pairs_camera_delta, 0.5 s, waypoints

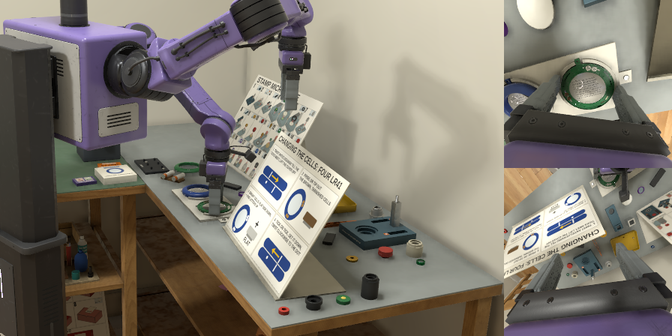R 88 -164 1802, -4 95 32, -6 -32 95, 94. L -96 93 1995, -4 95 31, -4 31 -95, 94. Base. Camera 742, 4 -95 -31

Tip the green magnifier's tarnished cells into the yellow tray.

R: position x=+0 y=+0 z=+0 | L: position x=-4 y=+1 z=+0 | base forward=+0 left=+0 turn_left=+0.0
